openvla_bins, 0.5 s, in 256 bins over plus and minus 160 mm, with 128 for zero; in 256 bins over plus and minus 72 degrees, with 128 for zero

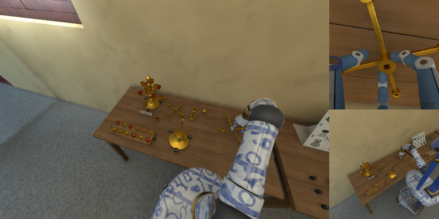R 530 142 871, 0 63 78, -78 -49 40, 40, tips 0 -40 146, 22 9 144, -20 8 144. Base. Camera 830, 0 -63 -78

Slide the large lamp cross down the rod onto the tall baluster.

53 84 87 128 113 110 46 128 128 128 128 128 128 128 128 128 128 128 128
